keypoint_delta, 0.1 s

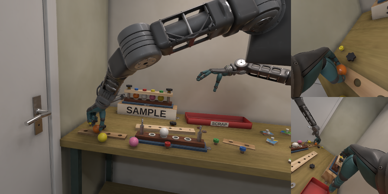R 376 166 1176, -50 87 0, -87 -50 2, 96, tips 15 -12 123, 21 106 124, 4 106 125, -13 107 122. L -210 365 906, 1 100 -1, 76 -1 -66, 21, tips 15 -22 124, 16 -72 125, 6 -43 69, -10 -40 61. Base. Camera 1263, 1 22 98, 100 -6 0

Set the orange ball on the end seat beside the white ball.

R500500500 L501490499488500510511500491t501484496i501517496m500500497r500500498 B500500500
